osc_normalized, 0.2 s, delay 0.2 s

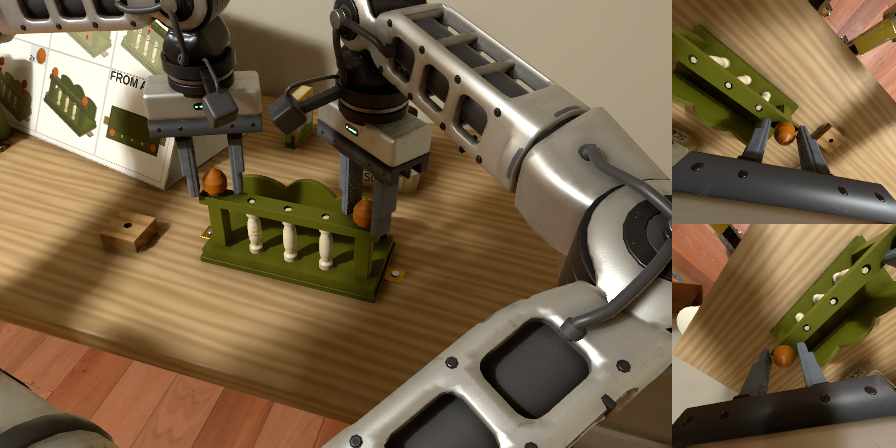R 449 -120 110, 0 0 -100, 40 92 0, 37. L 415 51 108, 0 0 -100, -62 79 0, 37. Base. Camera 24 -313 471, 68 37 -63, 49 -87 2

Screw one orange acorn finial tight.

[0.001, 0.002, 0.004, -0.002, 0.004, 0.649, 1.00, 0.003, 0.001, 0.004, 0.000, 0.002, 0.704, 0.33, 0.000, 0.000, 0.000]
